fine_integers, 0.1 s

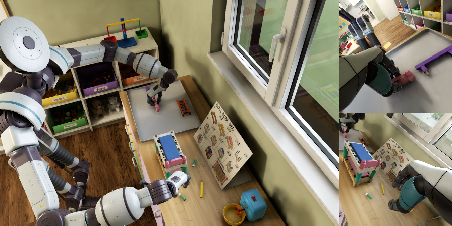R 777 -334 274, 8 13 -99, 56 81 15, 40, tips 22 28 153, 33 88 154, 9 88 154. L 569 488 44, 0 1 -100, 94 34 1, 10, tips 21 -40 153, 34 -71 155, 9 -70 155. Base. Camera 843 -1106 1564, -8 70 -71, 100 6 -5
77693,-33403,27445,9254,29501,2308,3978,2161,2802,15331,3330,8792,15434,911,8849,15447,56867,48795,4435,-17950,-25717,-201,994,2140,-4005,15312,3399,-7110,15455,946,-6969,15480,0,0,0

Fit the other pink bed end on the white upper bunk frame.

77684,-33427,27454,9255,29501,2307,3997,2143,2783,15331,3331,8811,15438,906,8803,15415,56870,48800,4418,-17947,-25718,-201,809,2139,-4251,15210,3393,-6711,15446,888,-6838,15375,4,8,-1
